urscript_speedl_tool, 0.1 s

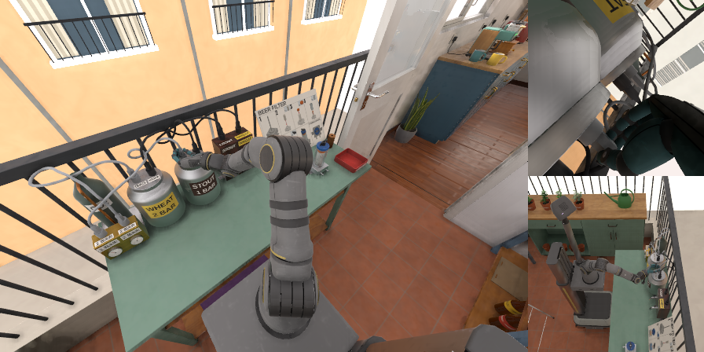R -309 471 566, -61 -1 79, -79 -1 -61, 10, tips 13 26 104, 17 50 105, 3 48 105. Base. Camera 1491, 0 73 69, 100 0 0

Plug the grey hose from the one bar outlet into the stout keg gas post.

speedl(in_tool([-0.008, 0.000, 0.001, 0.00, 0.00, 0.00]), a=5)
rq_move(255)
set_thumb([-0.009, -0.064, 0.021])
set_index([0.002, 0.041, 0.015])
set_middle([0.002, 0.027, 0.011])
set_base([0.000, 0.000, 0.00])
